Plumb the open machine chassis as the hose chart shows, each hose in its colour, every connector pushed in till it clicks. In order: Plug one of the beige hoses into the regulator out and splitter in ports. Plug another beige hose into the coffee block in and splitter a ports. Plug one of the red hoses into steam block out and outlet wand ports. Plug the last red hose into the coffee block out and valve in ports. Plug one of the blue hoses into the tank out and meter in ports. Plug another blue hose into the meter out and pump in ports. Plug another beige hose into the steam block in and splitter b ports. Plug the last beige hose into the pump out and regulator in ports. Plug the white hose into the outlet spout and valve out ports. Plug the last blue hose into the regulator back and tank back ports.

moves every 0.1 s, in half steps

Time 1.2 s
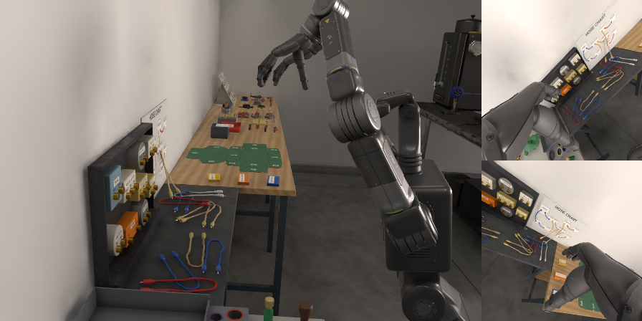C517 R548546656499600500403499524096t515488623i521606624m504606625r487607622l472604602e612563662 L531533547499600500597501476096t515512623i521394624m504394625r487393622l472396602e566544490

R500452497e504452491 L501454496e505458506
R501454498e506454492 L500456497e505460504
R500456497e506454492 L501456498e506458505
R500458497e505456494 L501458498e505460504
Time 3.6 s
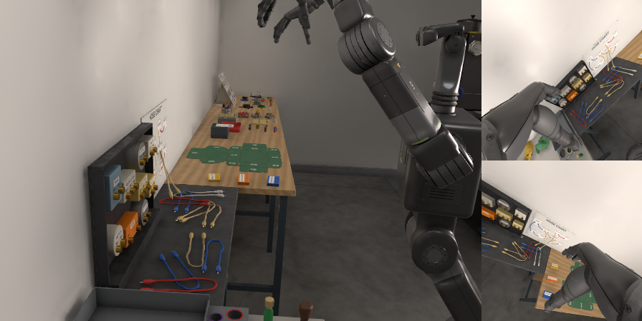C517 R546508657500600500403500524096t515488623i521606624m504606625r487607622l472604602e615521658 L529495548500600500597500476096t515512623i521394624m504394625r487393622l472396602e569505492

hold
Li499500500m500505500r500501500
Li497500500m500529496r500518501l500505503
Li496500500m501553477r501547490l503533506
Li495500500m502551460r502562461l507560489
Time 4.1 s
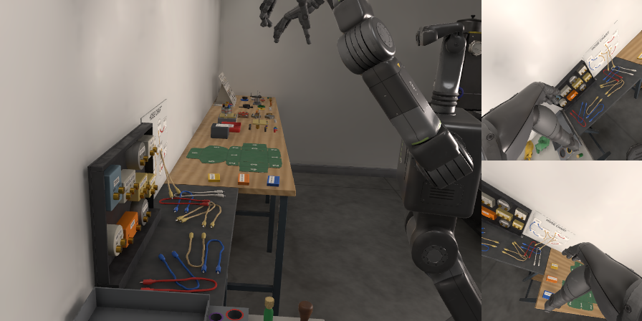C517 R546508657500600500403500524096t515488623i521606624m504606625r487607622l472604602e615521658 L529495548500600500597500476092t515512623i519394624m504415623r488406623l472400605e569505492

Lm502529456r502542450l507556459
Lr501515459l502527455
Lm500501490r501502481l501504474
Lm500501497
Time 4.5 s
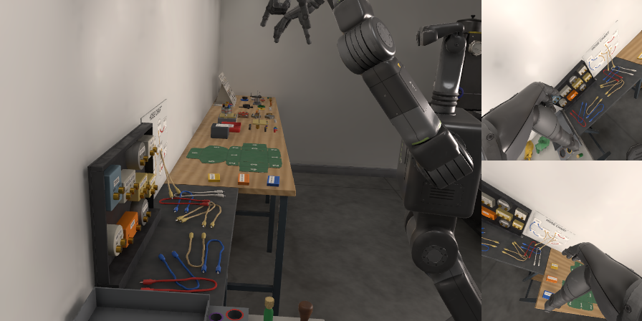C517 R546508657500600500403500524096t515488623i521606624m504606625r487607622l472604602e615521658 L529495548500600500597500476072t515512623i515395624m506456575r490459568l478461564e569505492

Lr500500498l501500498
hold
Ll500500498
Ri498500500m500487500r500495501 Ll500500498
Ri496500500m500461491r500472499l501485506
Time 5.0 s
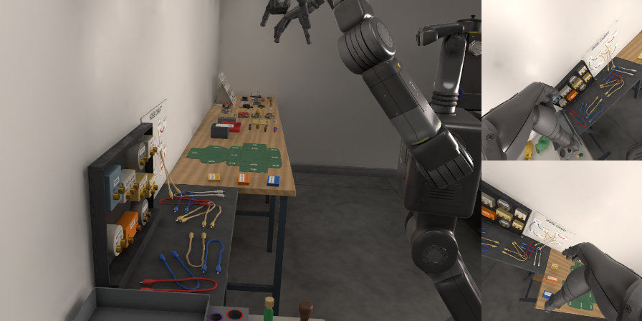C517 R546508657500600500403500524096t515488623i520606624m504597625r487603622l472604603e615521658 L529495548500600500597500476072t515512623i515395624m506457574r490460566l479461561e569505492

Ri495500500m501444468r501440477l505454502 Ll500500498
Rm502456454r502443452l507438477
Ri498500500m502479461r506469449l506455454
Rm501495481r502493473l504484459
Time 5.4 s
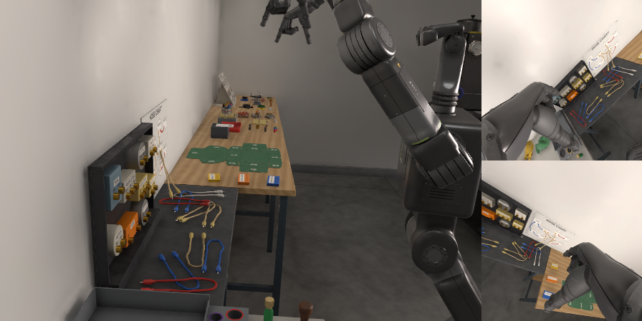C517 R546508657500600500403500524071t515488623i516605624m506544577r490540572l478537572e615521658 L529495548500600500597500476072t515512623i515395624m506457574r490460566l478461559e569505492

Rr500500492
Rm500500498r500501496l501500495
Rm500500499l501500498
hold
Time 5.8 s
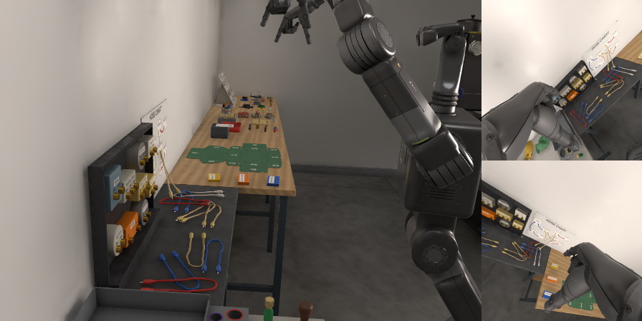C517 R546508657500600500403500524072t515488623i515606624m506544574r490540566l479539560e615521658 L529495548500600500597500476072t515512623i515395624m506457574r490460566l478461559e569505492

R501498496
R498500493497498500500
R491506488496496502500
R480512483495492504500
R473518475491490506500
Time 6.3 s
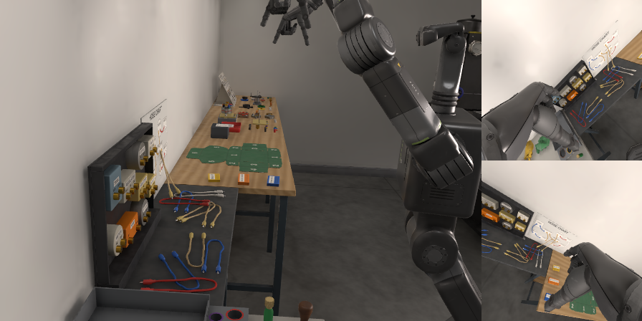C517 R544509655499600498402499521072t515488623i515606624m506544574r490540566l479539560e614522658 L529495548500600500597500476072t515512623i515395624m506457574r490460566l478461559e569505492

R467524468487486508500e496520512
R461530461483484510500e498524516
R459534452477482511500e494530518
R457538441472480511500e491538518
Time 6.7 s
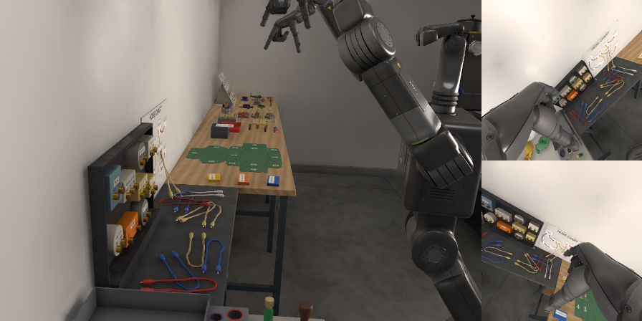C517 R535516647494599485401495511072t515488623i515606624m506544574r490540566l479539560e613527661 L529495548500600500597500476072t515512623i515395624m506457574r490460566l478461559e569505492

R458542432464478511500e492542521
R462544424458478509500e492548521
R468540419451478509500e495550524
R476536415444480508500e499554524
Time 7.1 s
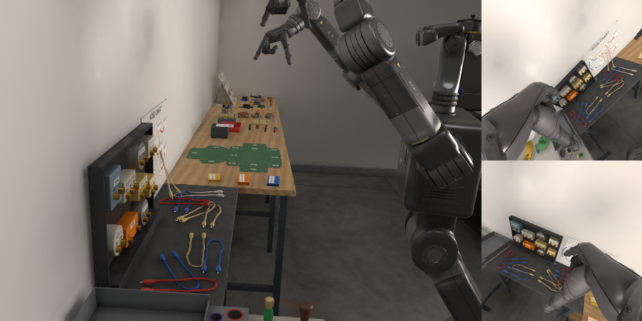C517 R527525631492590457401490497072t515488623i515606624m506544574r490540566l479539560e611537665 L529495548500600500597500476072t515512623i515395624m506457574r490460566l478461559e569505492

R485528412436482505500e504558525
R494518414429484502500e502562524
R501500421424486498500e506560522
R507484433418490496500e512556521
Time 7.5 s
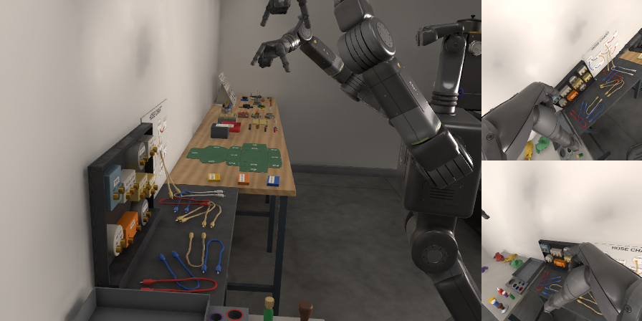C517 R525528613498560420401485492072t515488623i515606624m506544574r490540566l479539560e612548670 L529495548500600500597500476072t515512623i515395624m506457574r490460566l478461559e569505492

R513462450413494493500e517554520
R516440472410496491500e517548518
R518420493408498489500e515542514
R515408516408502489500e516538512
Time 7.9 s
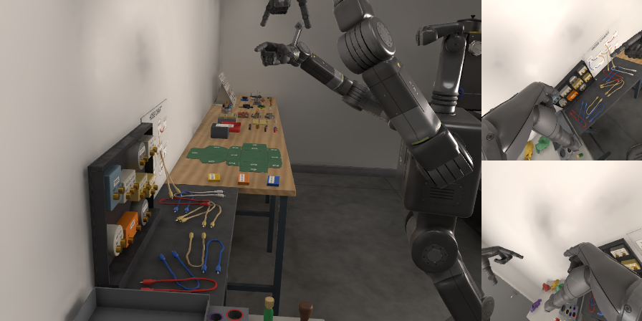C517 R528514606502501400401488498072t515488623i515606624m506544574r490540566l479539560e616558674 L529495548500600500597500476072t515512623i515395624m506457574r490460566l478461559e569505492

R514402538408504489500e513534510
R514398558410504488500e514528508
R514406572413504483500e512522507
R511416583417506478500e515518506
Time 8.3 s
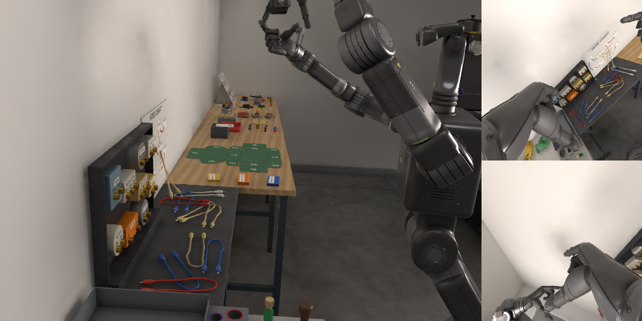C517 R530493618496442419400499505072t515488623i515606624m506544574r490540566l479539560e619564675 L529495548500600500597500476072t515512623i515395624m506457574r490460566l478461559e569505492

R507434585420504473500e509514504
R502458581425502470500e510516503
R497482575429500465500e508516503
R495502564437496458500e514516505
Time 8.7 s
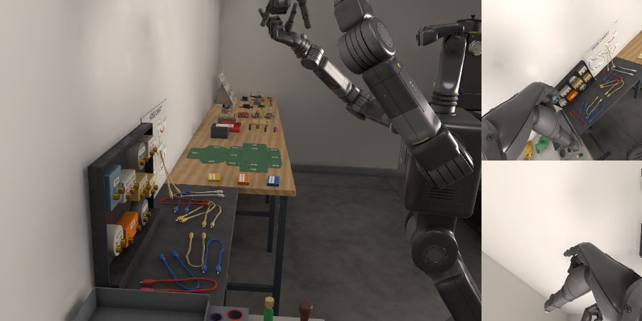C517 R529482638478411460403523502072t515488623i515606624m506544574r490540566l479539560e621567676 L529495548500600500597500476072t515512623i515395624m506457574r490460566l478461559e569505492

R493524550440492453500e512514504
R493542530448488449500e512512504
R490562513452484444500e512516504
R488580496456480442500e512516504
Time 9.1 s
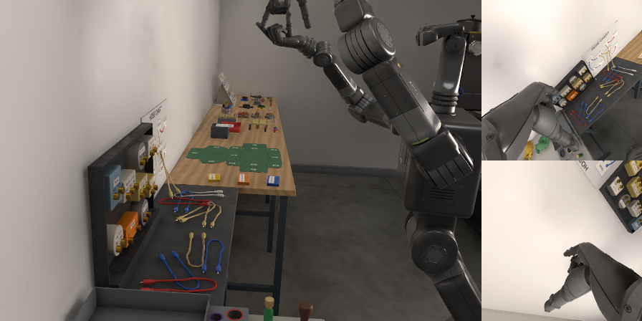C517 R526492647447415492418553480072t515488623i515606624m506544574r490540566l479539560e624570677 L529495548500600500597500476072t515512623i515395624m506457574r490460566l478461559e569505492

R486598482458476439500e510516503
R483624473454474434500e509520502
R480654463449472428500e507526500
R475688457439474418500
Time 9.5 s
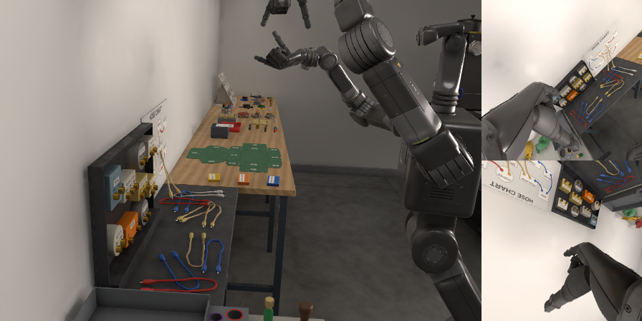C517 R521519643415448502455571446072t515488623i515606624m506544574r490540566l479539560e626574678 L529495548500600500597500476072t515512623i515395624m506457574r490460566l478461559e569505492

R475714457431480412500
R481720459430490413500
R493706462435498420500e505536496
R503684465444504428500e505530496
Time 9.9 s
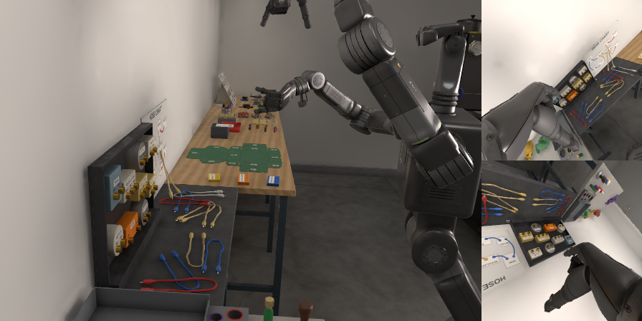C517 R517566635401509505500549413072t515488623i515606624m506544574r490540566l479539560e627582677 L529495548500600500597500476072t515512623i515395624m506457574r490460566l478461559e569505492

R511660471452510437500e504528495
R519642471457512443500e506530495
R522624474463512450500e508524496
R524602478469510457500
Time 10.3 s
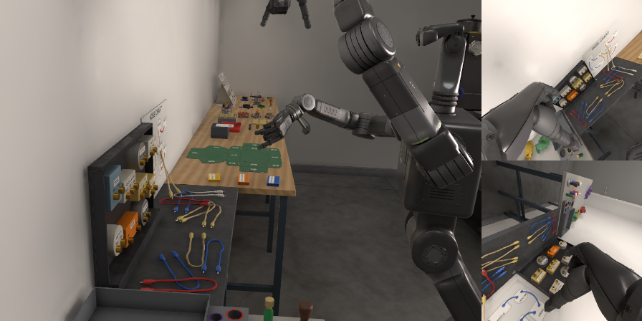C517 R520598629413549503507517402072t515488623i515606624m506544574r490540566l479539560e628588676 L529495548500600500597500476072t515512623i515395624m506457574r490460566l478461559e569505492

R521584481477510463500
R519564484481508471500
R517546488487506478500
R512528491492504487500
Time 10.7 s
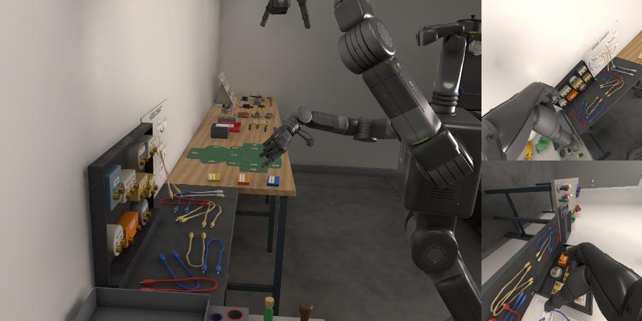C517 R525613626426567499503501400072t515488623i515606624m506544574r490540566l479539560e629591675 L529495548500600500597500476072t515512623i515395624m506457574r490460566l478461559e569505492

R506512495498502493500
hold
hold
hold
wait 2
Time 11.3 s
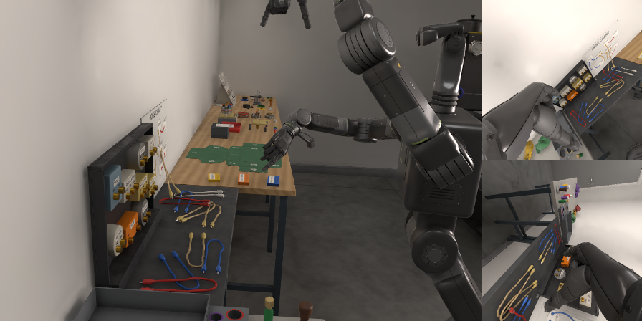C517 R526615626428570499502500400072t515488623i515606624m506544574r490540566l479539560e629592675 L529495548500600500597500476072t515512623i515395624m506457574r490460566l478461559e569505492

R502494494
hold
hold
hold
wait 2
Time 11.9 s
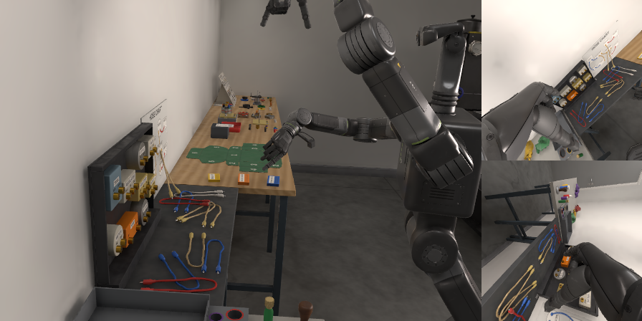C517 R526615625428570499502500400072t515488623i515606624m506544574r490540566l479539560e628591675 L529495548500600500597500476072t515512623i515395624m506457574r490460566l478461559e569505492

Le511492496
Le521484488
Le526478485
Le528478486
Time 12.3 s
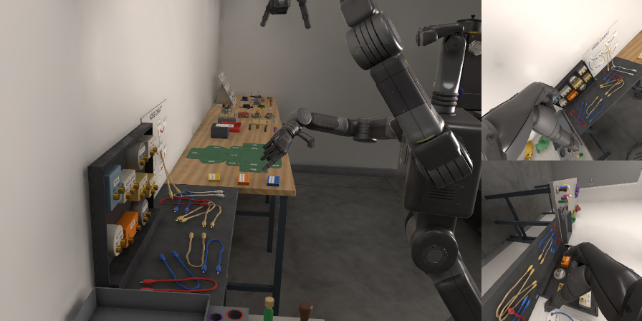C517 R526615625428570499502500400072t515488623i515606624m506544574r490540566l479539560e628592675 L529495548500600500597500476072t515512623i515395624m506457574r490460566l478461559e572503490

Le531478488
Le532478491
Le532478494
Le532480497
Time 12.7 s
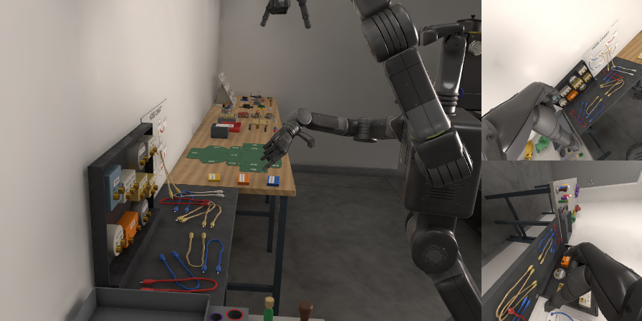C517 R526615625428570499502500400072t515488623i515606624m506544574r490540566l479539560e628591675 L529495548500600500597500476072t515512623i515395624m506457574r490460566l478461559e579498488

Le534480498
Le534480501
Le535482503
hold
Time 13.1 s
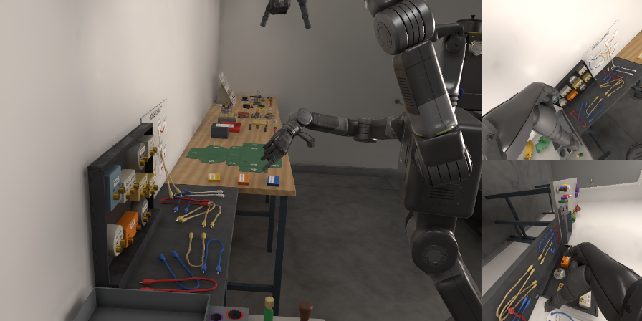C517 R526615625428570499502500400072t515488623i515606624m506544574r490540566l479539560e628592675 L529495547500600500597500476072t515512623i515395624m506457574r490460566l478461559e586494488

Le513494502
hold
hold
hold
hold
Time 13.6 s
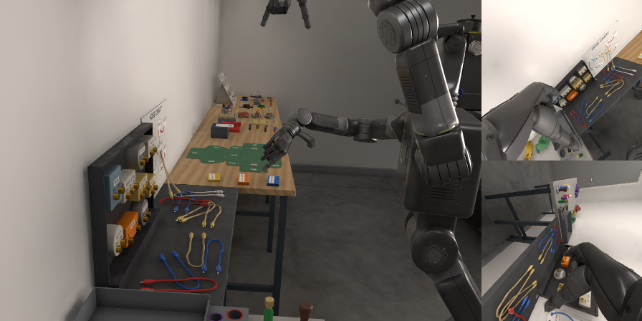C517 R526615625428570499502500400072t515488623i515606624m506544574r490540566l479539560e628592675 L529494548500600500597500476072t515512623i515395624m506457574r490460566l478461559e587493489

Rt500502500i500499500 L501522496t500498501i500506502
Rt500507502i500493502 L500550497498502499500t500493502i500513502e483512460
Rt500512501i500488501 L501576498494510501500t500488501i500516498
Rt500513500i500485497 L500590500490518503500t500487500i500511495
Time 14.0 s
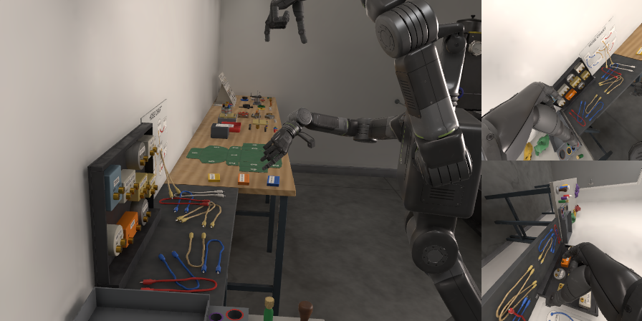C517 R526615625428570499502500400056t515498625i515595625m506544574r490540566l479539560e628592675 L529506548499600497596500472055t515504625i515411624m506457574r490460566l478461559e585495482

Rt500511496i500488494 L500600500486526505500t500491500i500509488e464528444
Rt500509491i500489486 L502600501484530505500i501511485e461532451
Rt501512484i501489486 L502596501484532508500i501511488e470528460
Rt501510486i501490490 L502590501483532510500t500500497i501510494
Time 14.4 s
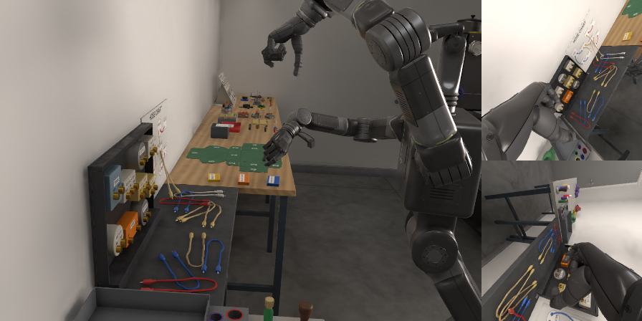C517 R526615625428570499502500400032t516513612i516577610m506544574r490540566l479539560e628591675 L528527548492599486588500452041t515496625i516425608m506457574r490460566l478461559e578501472

Rt500511491i501490496 L503584500483530510500t500495493i501509499
Rt500510497i501491499 L503580500484530511500t501489485i501505500
Rt501511499i501495500 L503578500486532512500t501489484i501505500
Rt501508500i500495500 L503576500486532512500t501491489i501504500e484520481
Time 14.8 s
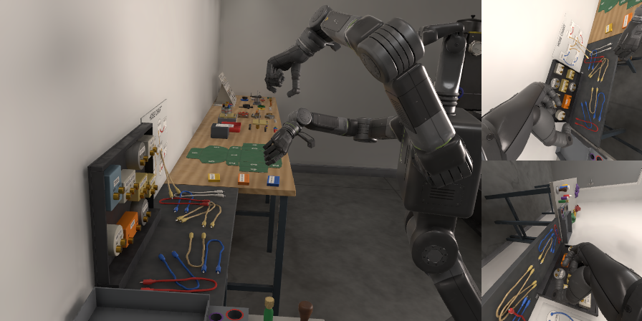C517 R526615625428570499502500400015t517526607i517568608m506544574r490540566l479539560e628591675 L528544549480596478575500434024t516484609i518433608m506457574r490460566l478461559e574506466

Rt500497499i500498499l500500499 L503574500486532512500t501491495e488518483
Rt500501498i501492497m500500498r500500497l500500498 L503574500488532513500t501490498i500502500e485520484
Rt500499500i500498500m500500501r499500500l500501500 L503574500489532514500t500496500e482522484
Rt501502501m500500501 L502574501490532517500t500497499i501507498m500500498r500500498l501499499
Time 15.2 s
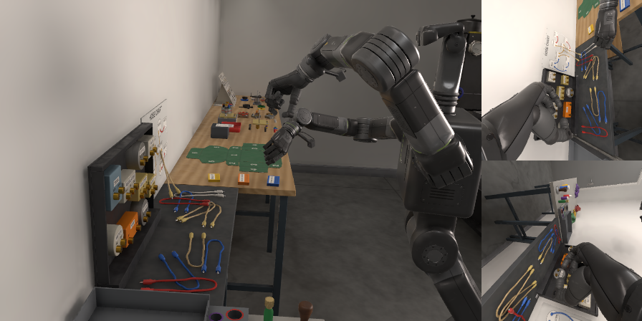C517 R526615625428570499502500400012t517526606i518563607m506543574r490540565l479539559e628591675 L528559549466591476558500418014t517475607i518436608m506457574r490460566l478461559e571510463

Rt500501501i500501501r500500501l500500501 L501574498490530517500t500499500i499500500m500499500r501500500l501500500
Rt500506498i501494498m500500498r500500499l500500499 L501576498491530516500t501496500i500498501m500500501r500500501
Rt500502500i500501500m500501500r500499500l500499500 L503576500492532517500t500496499i500501499m500500501r500500501
L503578500492532517500t500492497i501508496m500500497r500500497l500500498e478530489
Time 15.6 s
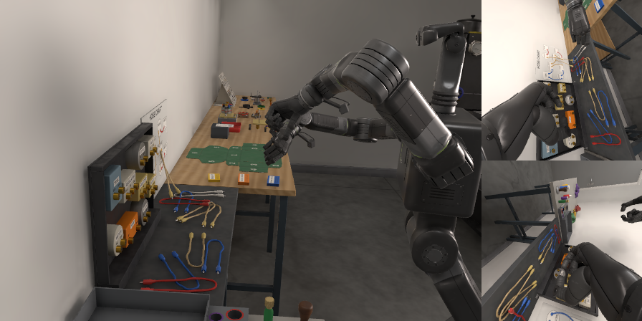C517 R526615625428570499502500400008t517530606i518563607m506544574r490540566l478539559e628591675 L527575550449584479538500407008t517471606i518438607m506457574r490460566l479461559e566516460

Ri499503501m500500501r500500501 L503582500494532518500t500499500i500499500m500499500r500501500l500499500e476534492
Rl501500500 L503588500496532519500i499496502m500500501r500500501l500500501e469544492
L503594500496532519500
L503598500497530518500
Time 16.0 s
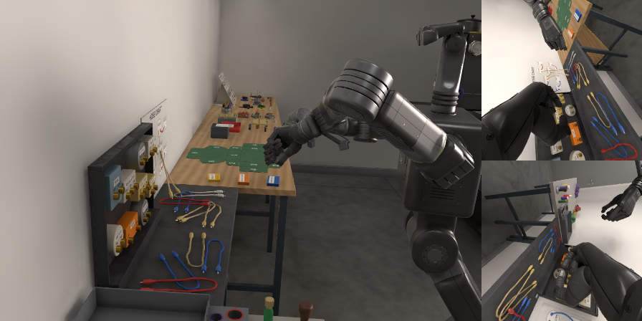C517 R526615625428570499502500400010t517529607i518564608m506544574r490540566l479539560e628591675 L527594550435576489516499401009t517470606i518436608m506457574r490460566l479461560e560525459

L503600500498528516500
L503598500499524514500
L503584500500514510500e468570499
L503560500501506506500e478552506
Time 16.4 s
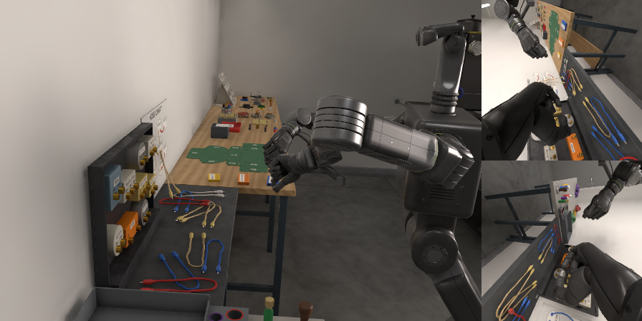C517 R525615625428570499502500400010t517529607i518564608m506544574r490540566l479539560e628591675 L527612551429570498503499400009t517470606i518436608m506457574r490460566l479461560e551541458

L503532500e488528506
hold
hold
hold
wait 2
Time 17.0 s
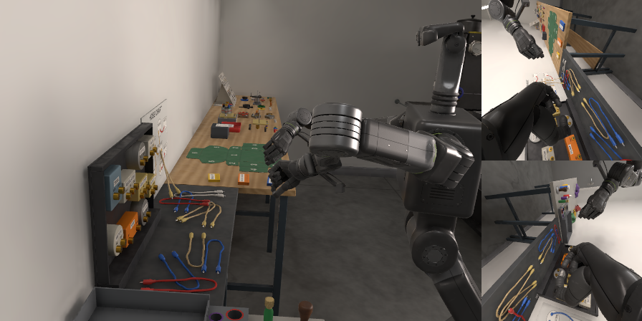C517 R526615625428570499502500400010t517529607i518564608m506544574r490540566l479539560e628591675 L527615551428570498502500400009t517470606i518436608m506457574r490460566l479461560e550545459

L502496497
hold
hold
L501498498
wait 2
B502498500
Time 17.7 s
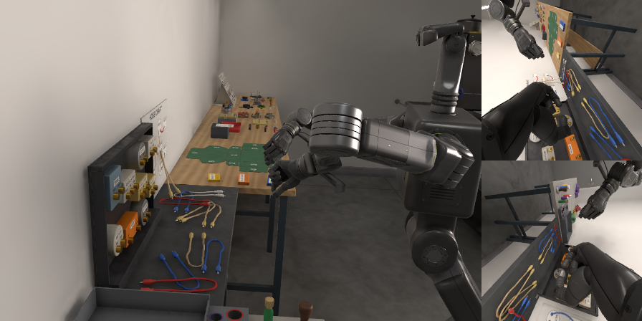C517 R526615625428570499502500400010t517529607i518564608m506544574r490540566l479539560e628591675 L527615551428570498502500400009t517470606i518436608m506457574r490460566l479461560e550545458

B506494500
L500498500 B512488499
B519481499
R497502508 B525474499
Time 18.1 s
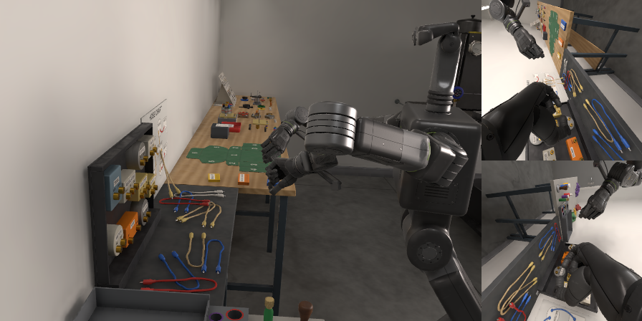C517 R523614630428569499502501400010t517529607i518564608m506544574r490540566l479539560e625591681 L524614556428569499502500400009t517470606i518436608m506457574r490460566l479461560e546545464

B531468498
B536464498
B540460498
B543457498
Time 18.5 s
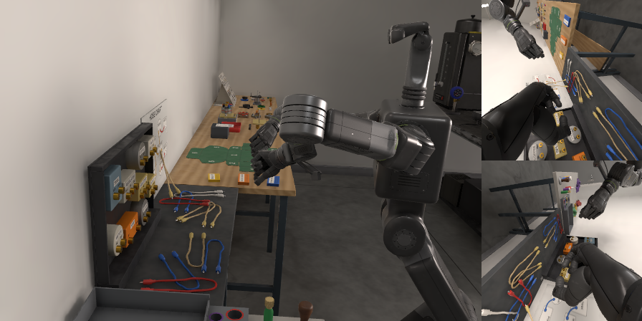C517 R512615651428570499501500400010t517529607i518564608m506544574r490540566l479539560e615591700 L513615576428569499502500400009t517470606i518436608m506457574r490460566l479461560e535545484

B546454497
B547453497
B548451498
B548452498
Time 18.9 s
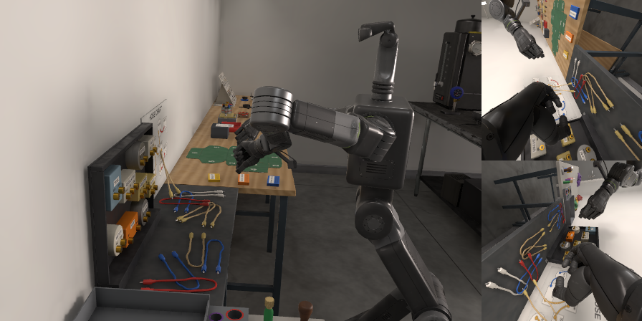C517 R497615677428570500501500400010t517529607i518564608m506544574r490540566l479539560e601591726 L498615603428570499501500400009t517470606i518436608m506457574r490460566l479461560e519545510

B546453498
B545455497
B541458498
B538462498
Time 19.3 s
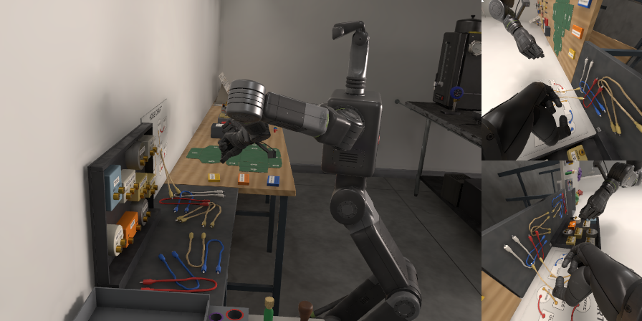C517 R484615703428570500500500400010t517529607i518564608m506544574r490540566l479539560e588591750 L484615629428570500500499400009t517470606i518436608m506457574r490460566l479461560e505545535

B533467498
B528472498
B522477499
B516483499
